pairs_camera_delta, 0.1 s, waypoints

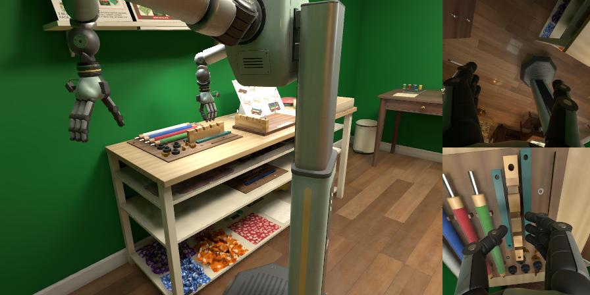R -78 -165 1594, 8 95 30, 65 17 -74, 30, tips 0 -25 145, 23 23 147, 0 23 147, -23 23 147. L -345 -55 817, 5 94 34, 45 -32 83, 126, tips 0 76 145, 23 -74 147, 0 -74 147, -23 -74 147. Base. Camera 503, -5 -94 -34

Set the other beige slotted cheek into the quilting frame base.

R: position x=+0 y=+14 z=+3 rotation rx=+0.2 ry=+0.4 rz=+0.2 thumb thumb_x=+0 thumb_y=+0 thumb_z=+0 index index_x=+0 index_y=+1 index_z=+0 middle middle_x=+0 middle_y=+1 middle_z=+0 ring ring_x=+0 ring_y=+1 ring_z=+0 | L: position x=+0 y=+0 z=+0 rotation rx=+0.0 ry=+0.0 rz=+0.0
